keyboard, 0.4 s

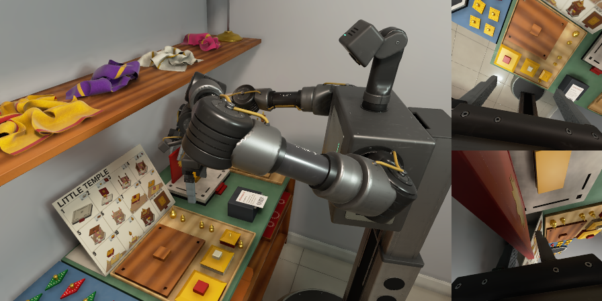R -230 728 1172, -27 78 -56, 90 0 -43, 34. L -80 530 698, 0 100 0, 19 0 98, 110. Base. Camera 884, 0 51 86, 100 0 0

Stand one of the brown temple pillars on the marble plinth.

R> d3 r54 w2
